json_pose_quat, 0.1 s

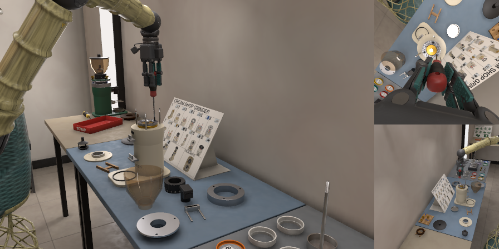R 675 -99 397, 1 -1 -100, 87 49 0, 30. Base. Camera 151 -1365 594, 46 85 -27, 88 -48 -1
{"arm": {"position": [0.675, -0.099, 0.397], "rotation": [0.009, 0.503, 0.864, -0.003], "gripper": 0.030}, "base": [0.000, 0.000, 0.000]}

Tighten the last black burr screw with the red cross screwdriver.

{"arm": {"position": [0.676, -0.099, 0.394], "rotation": [0.010, 0.697, 0.717, -0.008], "gripper": 0.000}}
